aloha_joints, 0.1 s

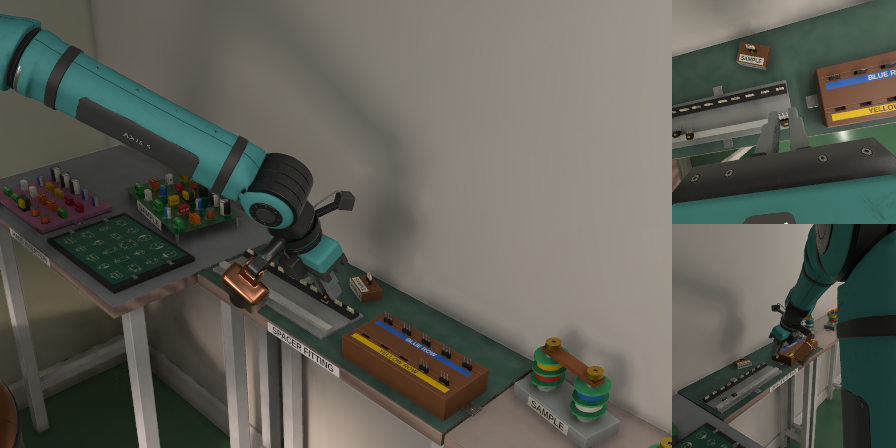R joints 1 18 100 28 48 114, 861 68 84, 29 34 -89, 75 -66 -1, 14. Base. Camera 959 -1019 764, -7 88 -46, 100 8 1
[0.011, 0.314, 1.743, 0.486, 0.830, 1.993, 0.13, 0.000, 0.000, 0.000]

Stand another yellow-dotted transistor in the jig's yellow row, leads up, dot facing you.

[0.097, 0.344, 1.754, 0.819, 0.777, 1.673, 0.09, 0.000, 0.000, 0.000]
